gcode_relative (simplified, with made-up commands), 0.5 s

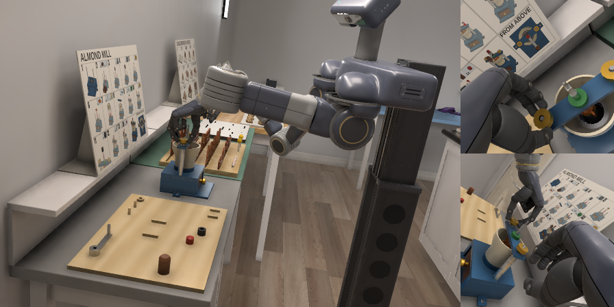R 471 -283 216, 22 48 -85, 31 79 53, 20, tips 15 30 124, 21 64 125, 4 64 125, -12 65 122, -28 67 109. L 518 -62 187, 1 -3 -100, -100 9 -2, 23, tips 16 -25 125, 24 -64 126, 6 -62 125, -10 -43 56, -22 -42 51. Base. Camera 272 1210 549, 7 -95 -29, -99 -11 13

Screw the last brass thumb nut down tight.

T1 G91 G1 X0.0 Y0.0 Z0.0 A0.0 B0.0 C0.0 S19.7
T2 G91 G1 X0.0 Y0.0 Z0.0 A0.0 B0.0 C0.0 S64.3
T2 M100 (thumb) -0.1 20.3 0.1
T2 M100 (index) -0.5 -23.5 0.2
T2 M100 (middle) 0.0 -24.3 0.0
T2 M100 (ring) 0.1 2.1 6.0
T2 M100 (little) 0.0 1.0 4.0
